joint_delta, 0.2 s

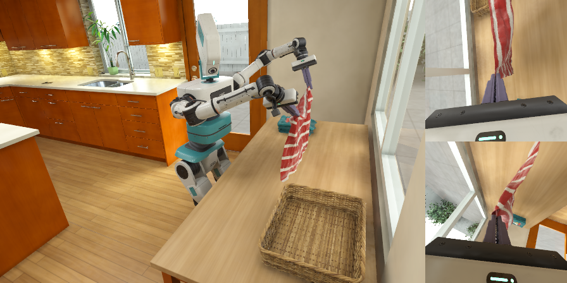R joints 102 37 -79 63 129 -76 109, 604 -104 1167, 17 77 -62, -95 -4 -31, 3. L joints 144 58 -121 87 -61 82 -54, 526 328 1171, 39 -24 -89, -91 -22 -34, 2. Torso joints 334. Base. Camera 983 -1164 1558, -57 71 -42, 80 59 -8

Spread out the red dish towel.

R500500500500500500500502 L500501500501500499500498
